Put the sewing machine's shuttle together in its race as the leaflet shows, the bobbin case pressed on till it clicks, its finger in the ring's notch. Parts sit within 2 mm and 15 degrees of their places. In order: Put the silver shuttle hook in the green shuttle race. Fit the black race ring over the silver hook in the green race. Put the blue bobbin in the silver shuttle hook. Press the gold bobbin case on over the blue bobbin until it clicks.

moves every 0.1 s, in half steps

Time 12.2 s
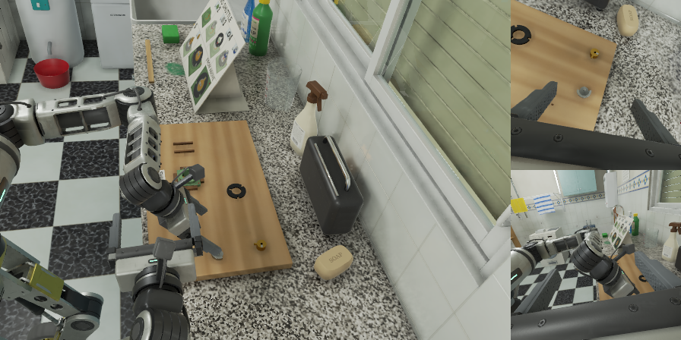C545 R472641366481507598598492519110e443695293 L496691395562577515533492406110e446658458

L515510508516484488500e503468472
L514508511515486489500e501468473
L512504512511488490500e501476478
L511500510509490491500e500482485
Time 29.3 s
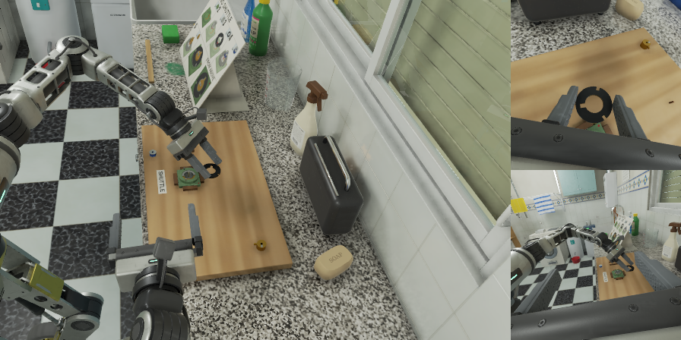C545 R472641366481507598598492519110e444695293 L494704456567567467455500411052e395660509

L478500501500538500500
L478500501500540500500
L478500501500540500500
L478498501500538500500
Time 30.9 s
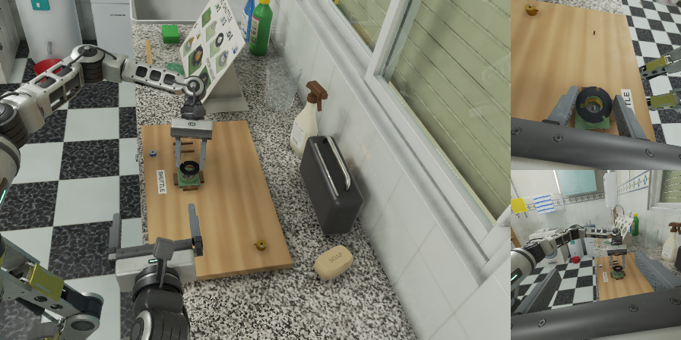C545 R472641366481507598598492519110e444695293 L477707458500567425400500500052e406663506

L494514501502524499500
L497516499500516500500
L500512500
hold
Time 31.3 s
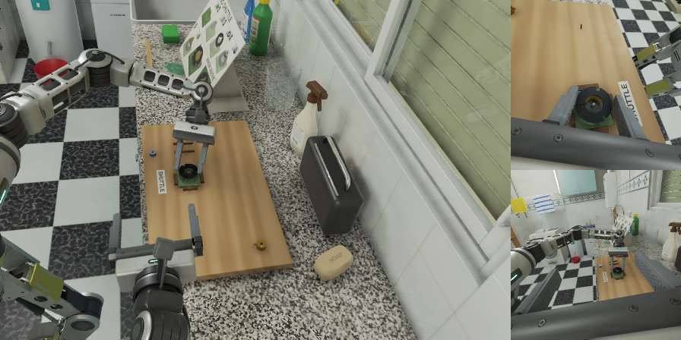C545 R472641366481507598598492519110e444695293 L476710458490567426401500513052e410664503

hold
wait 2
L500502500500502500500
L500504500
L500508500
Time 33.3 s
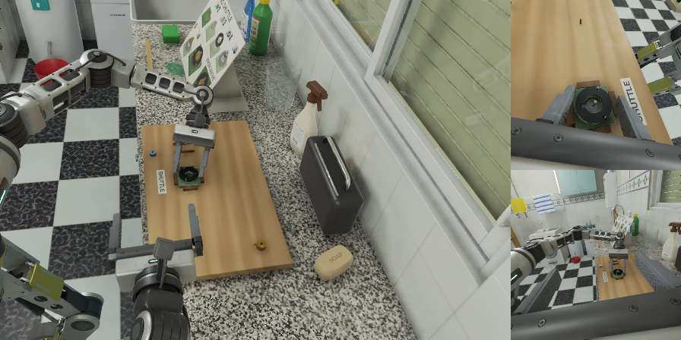C545 R472641366481507598598492519110e444695293 L476713458490567426401500514061e411664503

L499482503500496500500
L494462505500490500496
L473452519500480500500
L452458533500474500495
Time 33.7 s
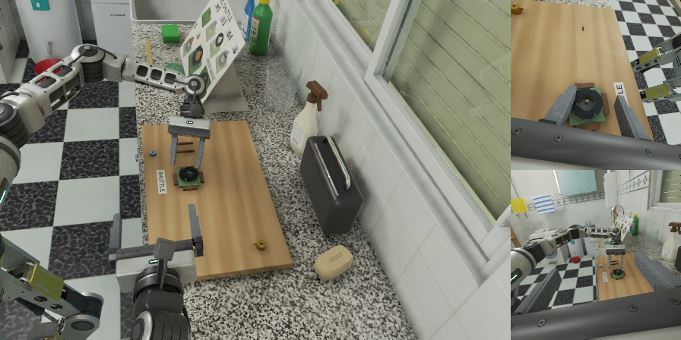C545 R472641366481507598598492519110e444695293 L473705461497567426400500504052e405663506

L434470548500470500500
L428484553500470500494
L426496554500470500500
L427506552501470502500
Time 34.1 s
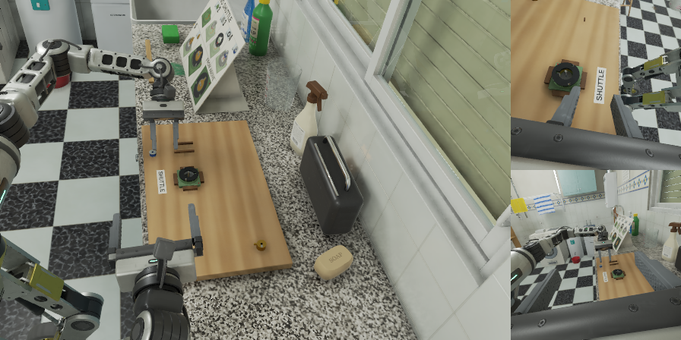C545 R472641366481507598598492519110e444695293 L458703472514567427402501481046e381665512

L433518546501470502500
L444528541498474501500
L464534528498482501500
L484532512500488500497
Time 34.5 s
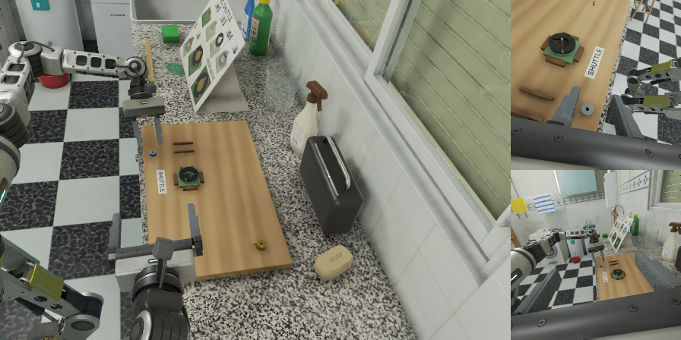C545 R472641366481507598598492519110e444695293 L448708479526567430406500465044e362668511

L496520502
L500508500
hold
hold
hold
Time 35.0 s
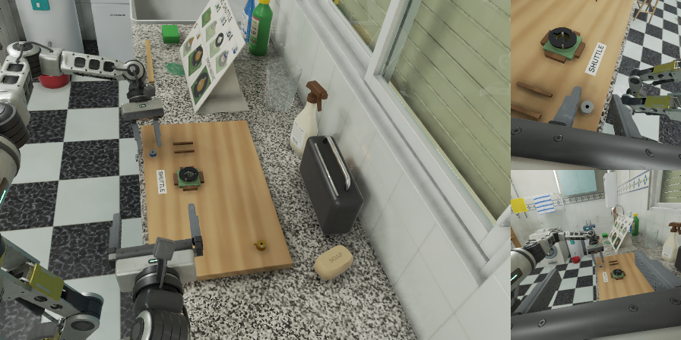C545 R472641366481507598598492519110e444695293 L447710479527567431407500463043e361668511

hold
L506512504500500500490
L510526508500500500487
L508528507
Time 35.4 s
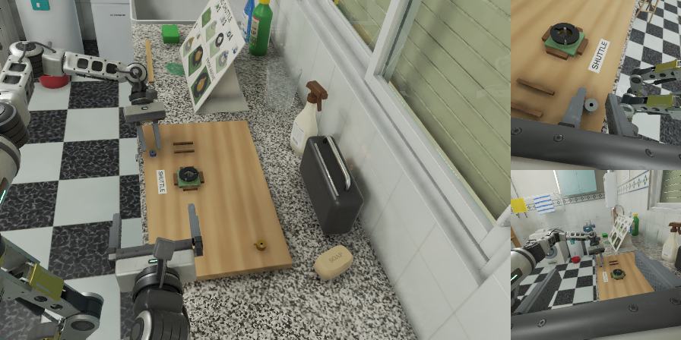C545 R472641366481507598598492519110e444695293 L449714480527567431407500463030e362668511

L504522505
L501512502
hold
hold
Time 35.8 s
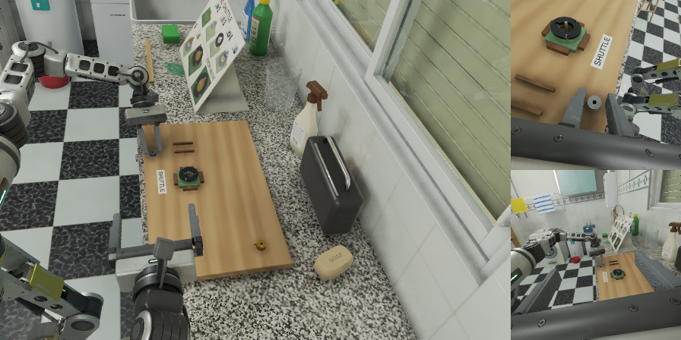C545 R472641366481507598598492519110e444695293 L449716480527567431407500463030e363668511

L500500500500500500470
hold
hold
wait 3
L502480499500496500500
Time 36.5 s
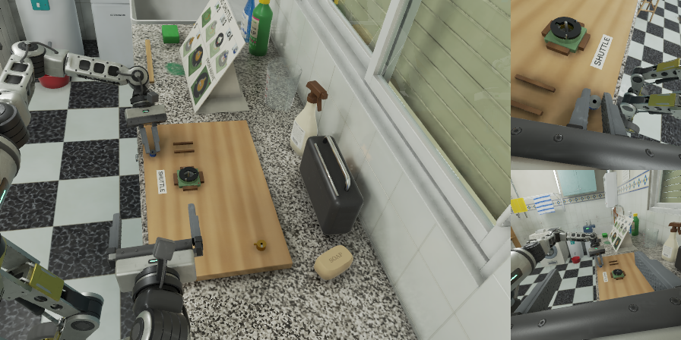C545 R472641366481507598598492519110e444695293 L449716480527567431407500463018e363668511

L506458495500492500500
L519448484500482500500
L537452474500472500500
L552460465500466500500
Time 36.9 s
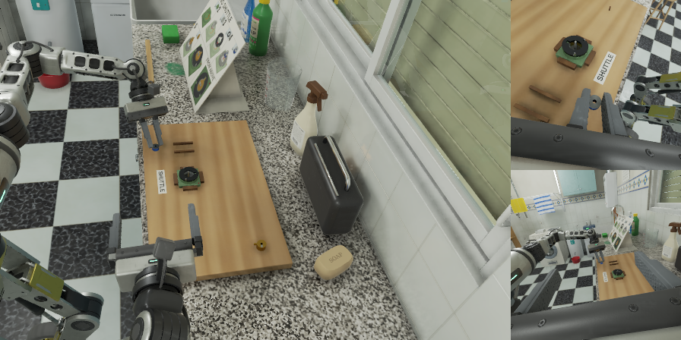C545 R472641366481507598598492519110e444695293 L453706477536567435412500452018e361668511

L558470460500464500500
L561480456500464500500
L561488456500464500500
L561494456500464500500
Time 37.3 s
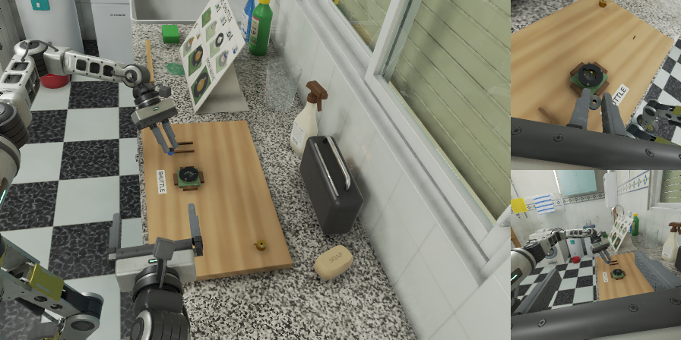C545 R472641366481507598598492519110e444695293 L466702468551568447428500431018e367666512

L559500457500464500500
L551508463499464498500
L541516470499468498500
L525524482500476500500
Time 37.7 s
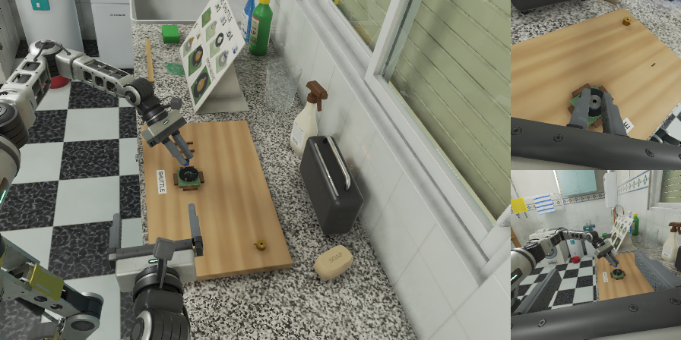C545 R472641366481507598598492519110e444695293 L477703460563567461447501415018e377666512

L512526492500486500500
L502516499
L500506500
hold
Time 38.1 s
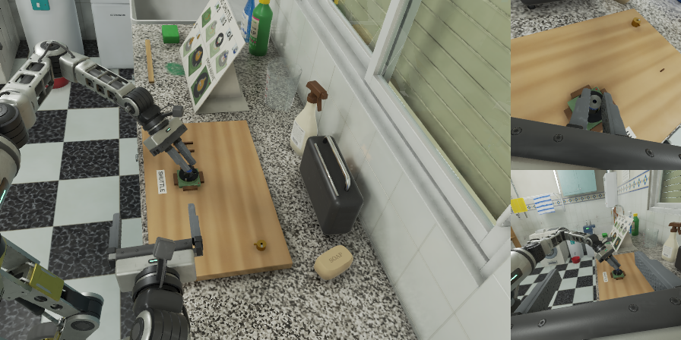C545 R472641366481507598598492519110e444695293 L478707459565567465452501412018e379666512

hold
hold
L498502501
L498506501
L498510501
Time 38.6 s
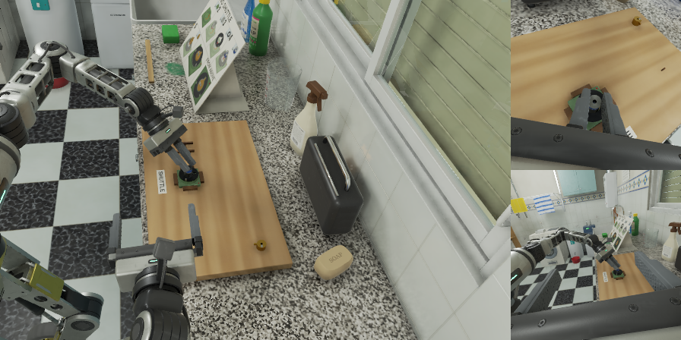C545 R472641366481507598598492519110e444695293 L478707459565567465452501412018e379666512

L500510500
L500510500
L500512500
L500512500
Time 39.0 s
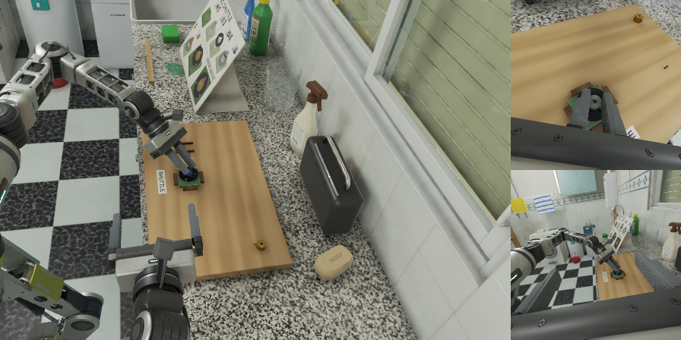C545 R472641366481507598598492519110e444695293 L478710459565567465452501412018e379666512

L500512500
L500510500
L500508500
hold
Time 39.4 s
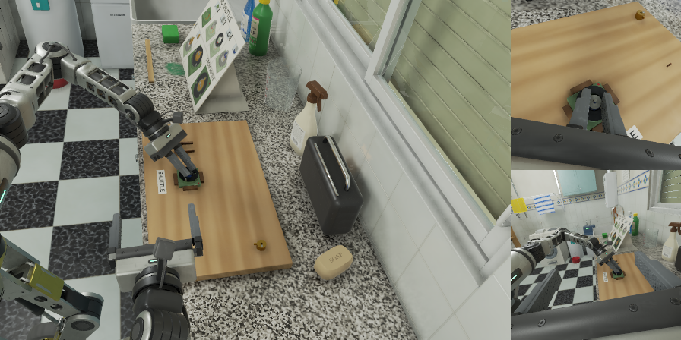C545 R472641366481507598598492519110e444695293 L478712459565567465452501412018e379667512

hold
hold
L500500500500498500510
L500500500500498500507
hold
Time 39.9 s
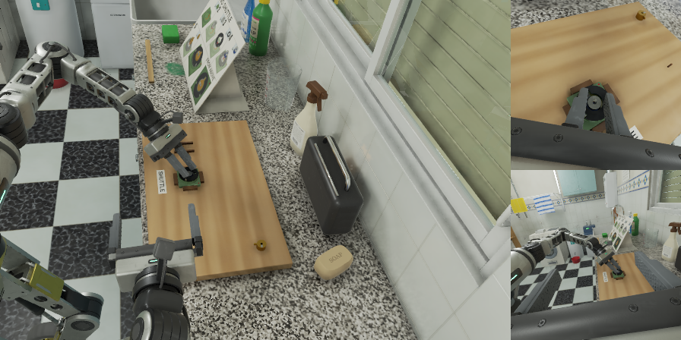C545 R472641366481507598598492519110e444695293 L478712459566567465453501412025e379667512

hold
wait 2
L500484500500496500500
L504470498500488500500
L511464490501478502500
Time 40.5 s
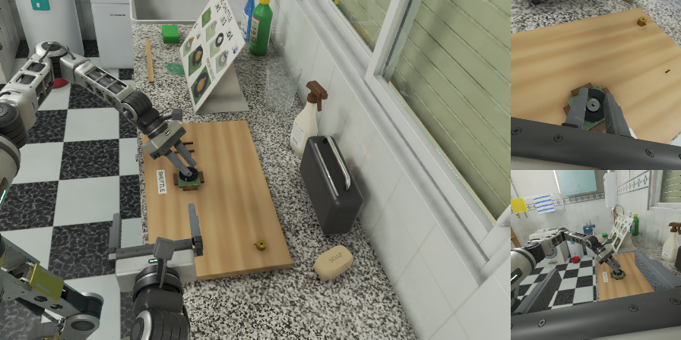C545 R472641366481507598598492519110e444695293 L478708459567567469458501409025e379666512

L521470479502470504503
L533474467501466502500
L542478458501464502503
L548482451499464503500
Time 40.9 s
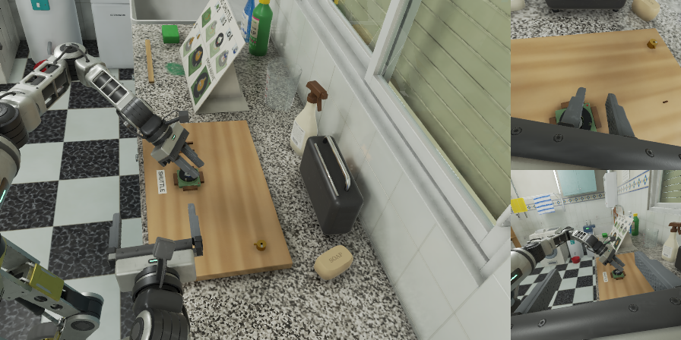C545 R472641366481507598598492519110e444695293 L486703452571569487481501402031e393665510

L551488448499462503503
L554490444498462501500e616486446
L555492442500464500504e613482434
L555494442501464502500
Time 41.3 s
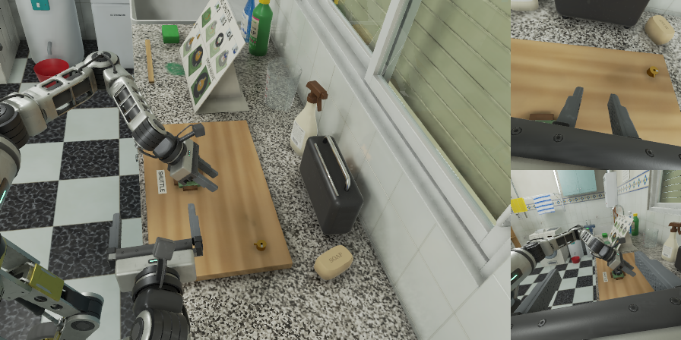C545 R472641366481507598598492519110e444695293 L497701440571570506508501400038e417663500

L554498440499464503503
L557498438498464501500
L557502438501464502504
L555502439501464502500
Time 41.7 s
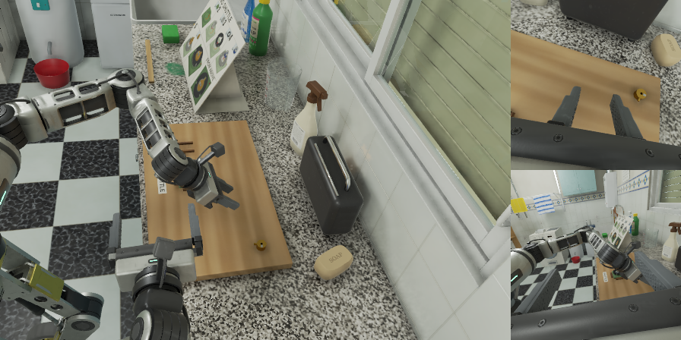C545 R472641366481507598598492519110e444695293 L510701427566571525534501406045e437661480

L554504440499464503504
L552508441498464501500
L551512443498464501500
L548514447498466501500
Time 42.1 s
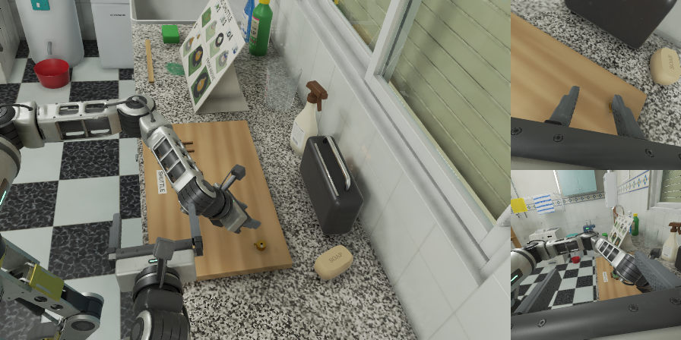C545 R472641366481507598598492519110e444695293 L521702415556572541558500419049e447662455

L545516450498466501500
L536520459500466500500
L528526470500470500500
L515528484500478500500
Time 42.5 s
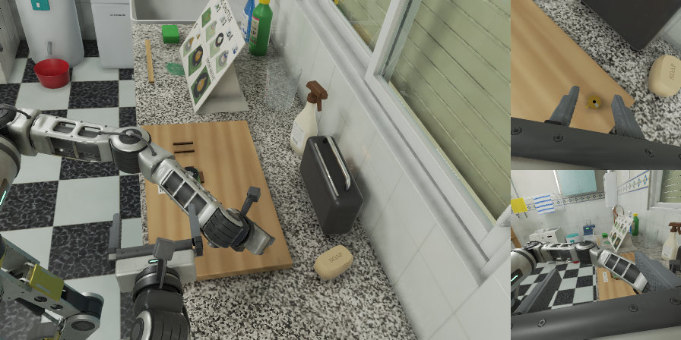C545 R472641366481507598598492519110e444695293 L527707407544573552576501435049e449665428

L507526497500488500500
L503516501
hold
L501500502499500498500
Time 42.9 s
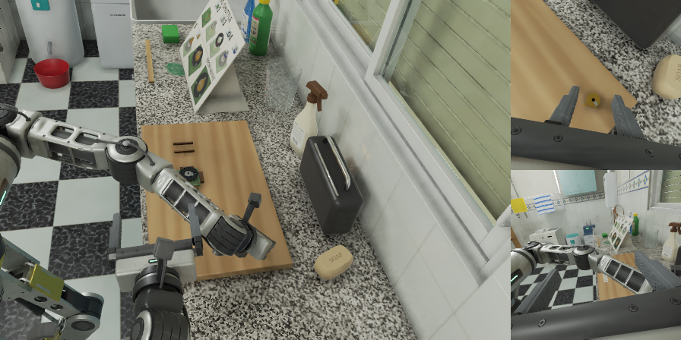C545 R472641366481507598598492519110e444695293 L528710407542573554578501438049e448667422

hold
hold
L503504501504500498497
L503508503506500495487
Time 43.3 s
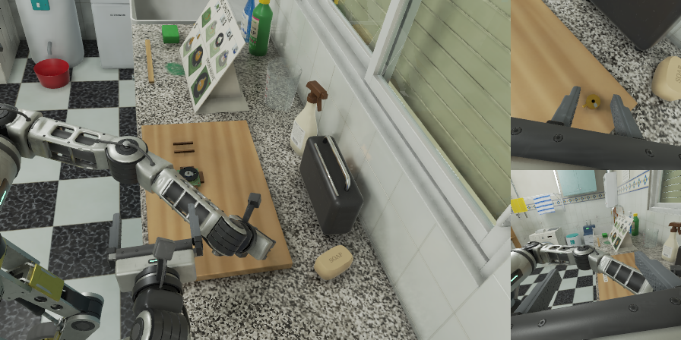C545 R472641366481507598598492519110e444695293 L528710407543572555578500438036e448668422

L504516505508500494500
L506520508508500494500
L504522505506500495500
L502516504
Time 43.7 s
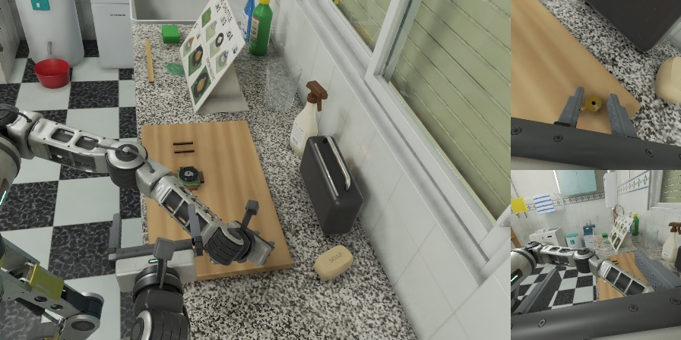C545 R472641366481507598598492519110e444695293 L529714408546567558578500438036e448670421

L501510502
L501504502500500500497
hold
L500500500500500500467
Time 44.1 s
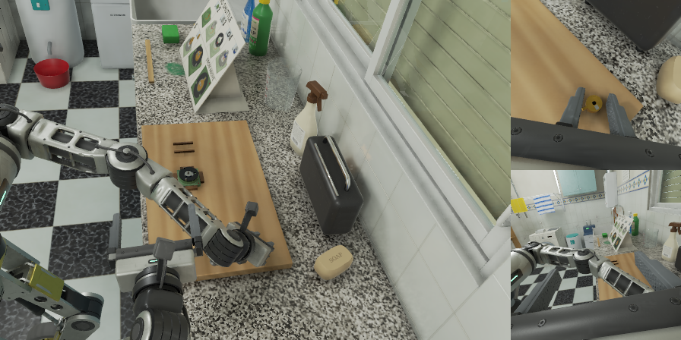C545 R472641366481507598598492519110e444695293 L529715409546567558578500438023e448671421

hold
hold
hold
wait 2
L500484500500504500500
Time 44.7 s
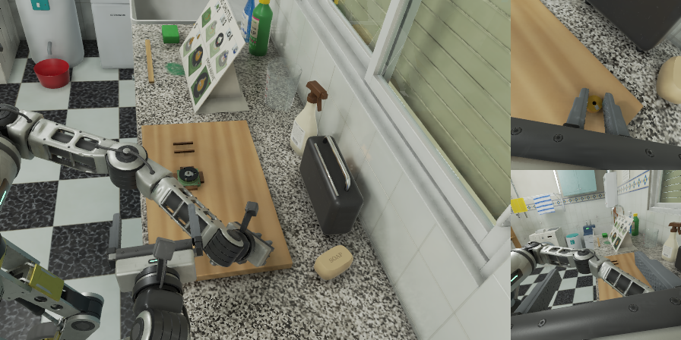C545 R472641366481507598598492519110e444695293 L529715408546567558578500438023e448671421

L500468500500512500500
L497466503498522501500
L493472508498532501500
L489478514500536500500
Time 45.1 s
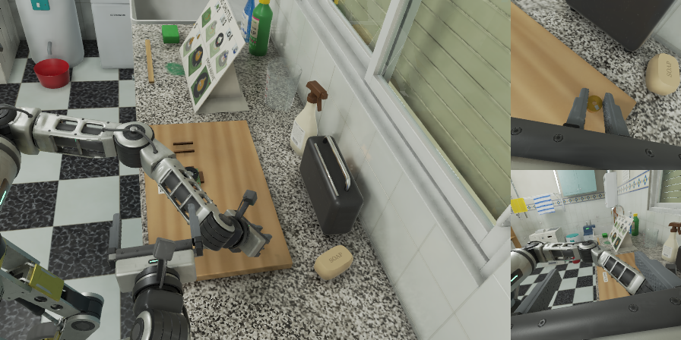C545 R472641366481507598598492519110e444695293 L528708410556567548565500424023e449667434

L485482516500538500500
L482486517501538502500
L478486519500538500500
L477488522500538500500
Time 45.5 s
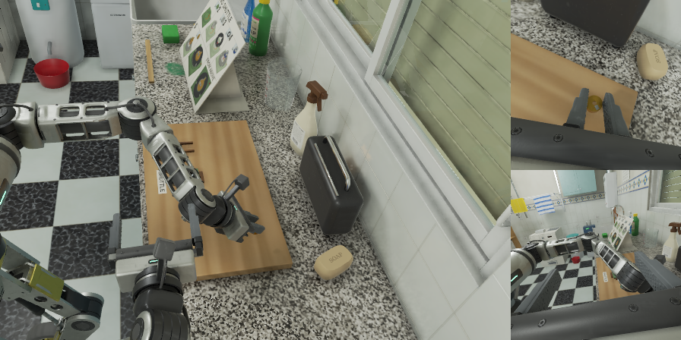C545 R472641366481507598598492519110e444695293 L524705413568567531542500409023e448664454

L477488522500538500500
L477490522500538500500
L475490523500540500500
L474492525499540503500
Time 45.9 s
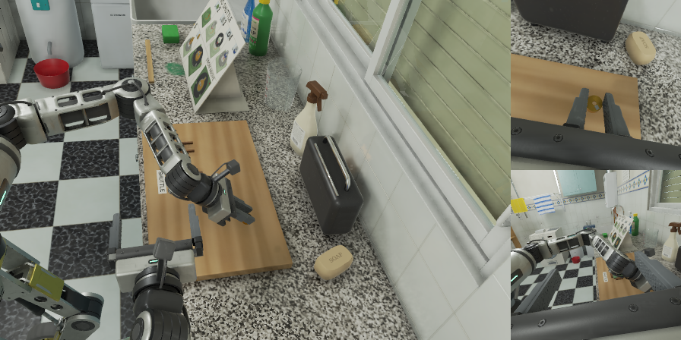C545 R472641366481507598598492519110e444695293 L519703418574567511514500401023e441662472

L474492525499538503500e458492570
L474492525500538500500e455492565
L472494526500538500500
L471496527500538500500
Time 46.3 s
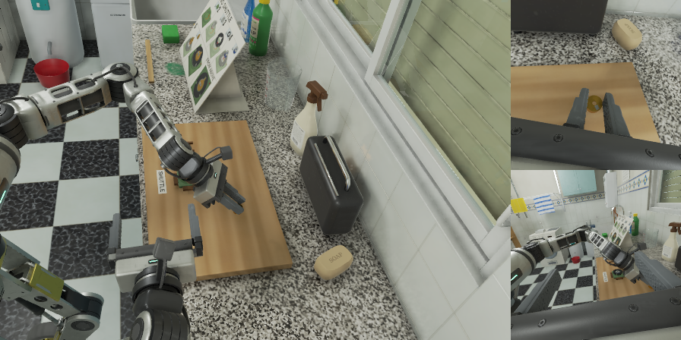C545 R472641366481507598598492519110e444695293 L513701424573567490486500401023e432661486

L472494526500538500500
L471494527500538500500
L471494529500538500500
L471496529500540500500
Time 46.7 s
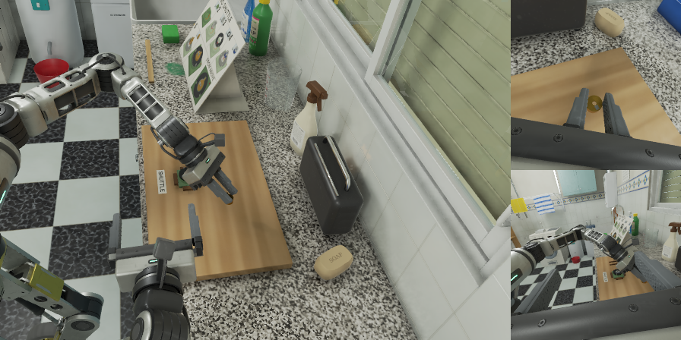C545 R472641366481507598598492519110e444695293 L506700430568567470460500409023e420662497

L471496527500540500500
L471496527500538500500
L471498527501538502500
L471500527501540502500
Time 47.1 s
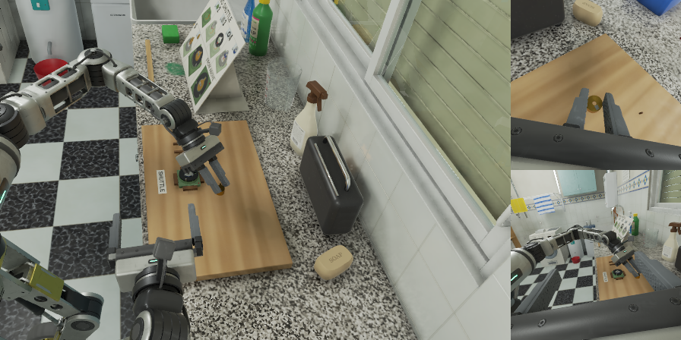C545 R472641366481507598598492519110e444695293 L500699436557567452436500423023e411663503

L469500528500540500500
L469498528500540500500
L469496528500540500500
L470498525500540500500
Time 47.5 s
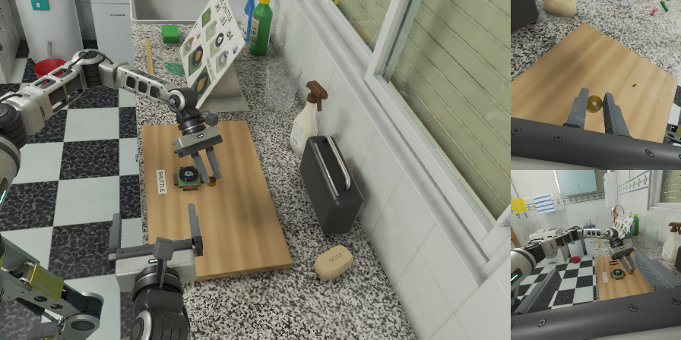C545 R472641366481507598598492519110e444695293 L494699442541567438417500445023e406666506

L470500525500540500500
L470500525500540500500
L471502527500540500500
L472502526500540500500e509498496
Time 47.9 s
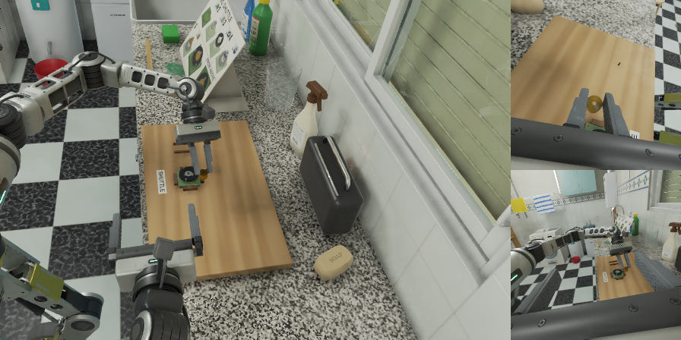C545 R472641366481507598598492519110e444695293 L487699447521567429404500471023e406668506

L472504524500538500500
L472502524500538500500
L474504525500540500500
L476504524500540500500
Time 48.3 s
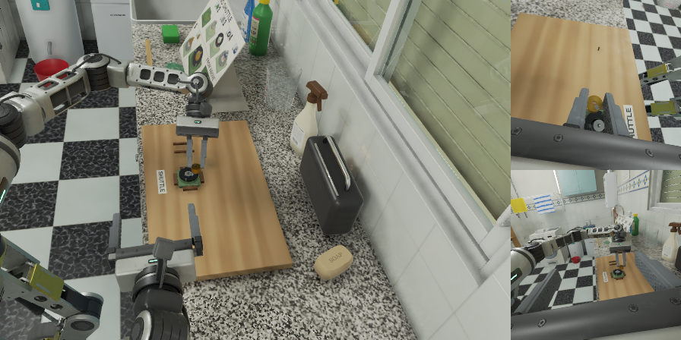C545 R472641366481507598598492519110e443695293 L482700453501567425400500499023e409668504

L475506523500538500500
L476506520500538500500
L480508518500538500500
L484510514500538500500
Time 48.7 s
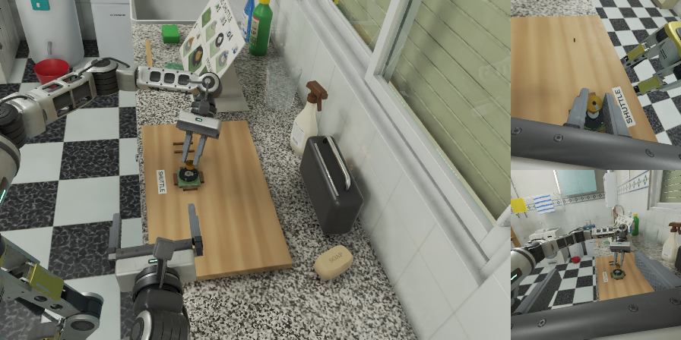C545 R472641366481507598598492519110e443695293 L477701457480566428404500527023e415668501

L487512510500534500500
L492514506500526500500
L497516503500516500500
hold
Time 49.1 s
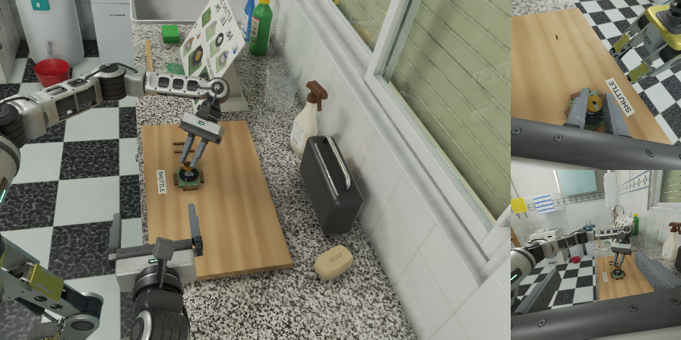C545 R472641366481507598598492519110e443695293 L476704458468566432410500543023e421669497

L500504500
L500500500502500499500
hold
hold
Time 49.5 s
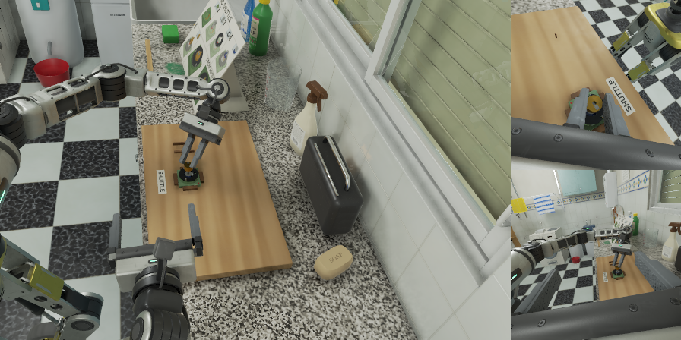C545 R472641366481507598598492519110e443695293 L476704458468567433410500543023e421669496

L500504500
L501506502
L501512502
L500516500
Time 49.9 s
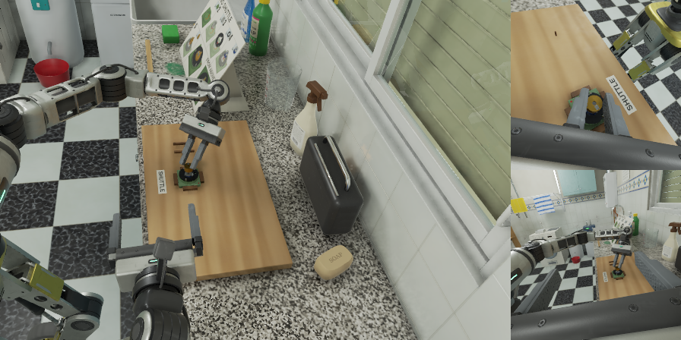C545 R472641366481507598598492519110e443695293 L476706458468567433410500543023e421670496

L499518498
L502516499
L500510500
L500504500
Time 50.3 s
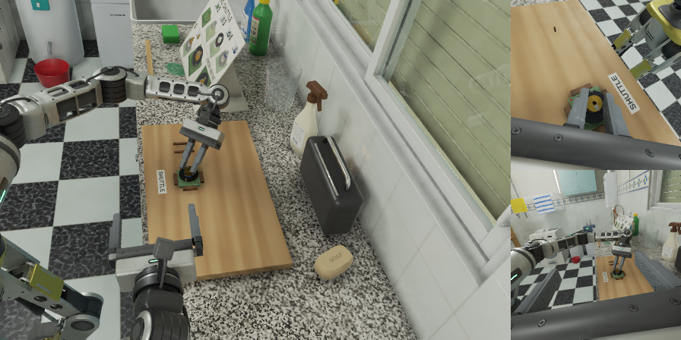C545 R472641366481507598598492519110e443695293 L476709458468567433410500543023e421671496

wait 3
L500502500
L500504500
L500506500
L500506500
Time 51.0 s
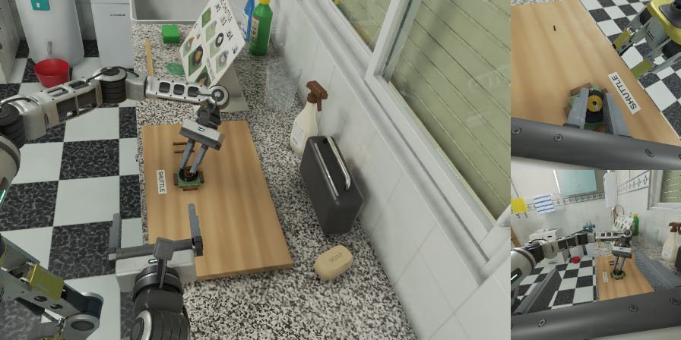C545 R472641366481507598598492519110e443695293 L476709458468567433410500543023e421672496

L500508500
L502510499
L502512499
L500510500
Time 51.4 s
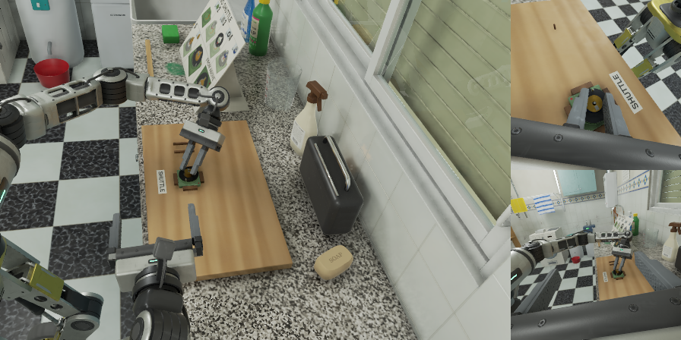C545 R472641366481507598598492519110e443695293 L476710458468567432410500543023e421672496

L500500500
hold
hold
hold
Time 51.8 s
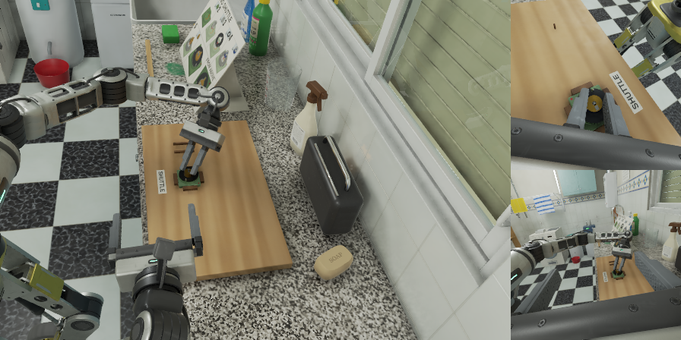C545 R472641366481507598598492519110e443695293 L476710458468567433410500543022e421672496

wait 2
L498496501
L498494501
L499496498507504497500
L499500498513506494500
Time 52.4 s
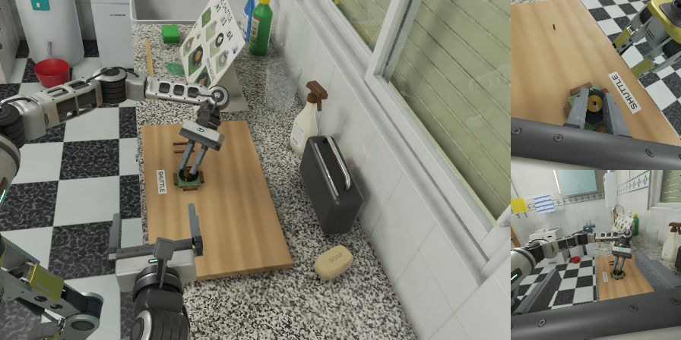C545 R472641366481507598598492519110e443695293 L476710458468568434410500544022e421671496

L500504496516508492500
L499506498516508492500
L499506498511504495500
L500508500
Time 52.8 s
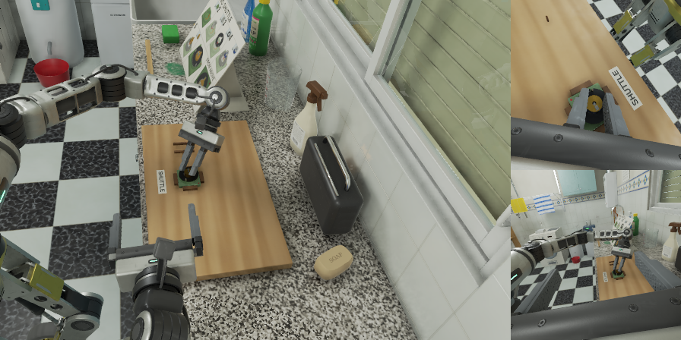C545 R472641366481507598598492519110e443695293 L475711457469576443412500548022e421670496

hold
hold
hold
hold
